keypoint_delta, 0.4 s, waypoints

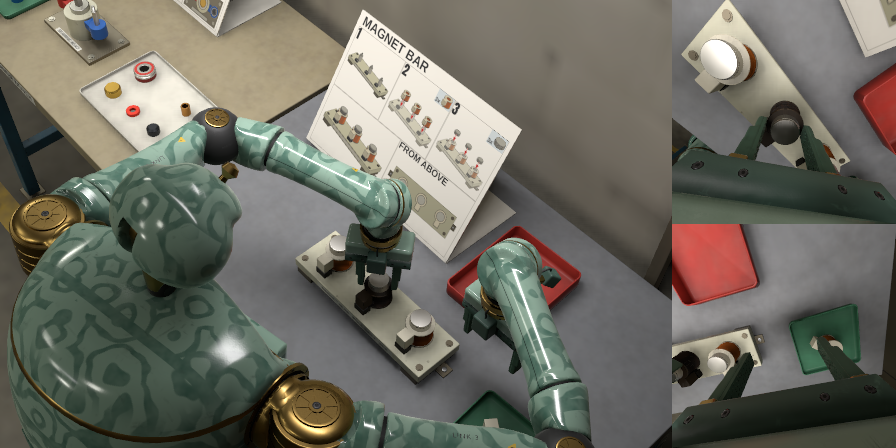R 244 1300 770, 1 100 -1, 65 -1 -76, 88. L 69 1357 936, 0 100 0, 98 0 -19, 48. Base. Camera 1448, 0 79 62, 100 0 0

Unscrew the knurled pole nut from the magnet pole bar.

R500500500 L501500499463500453534500548 B500500500
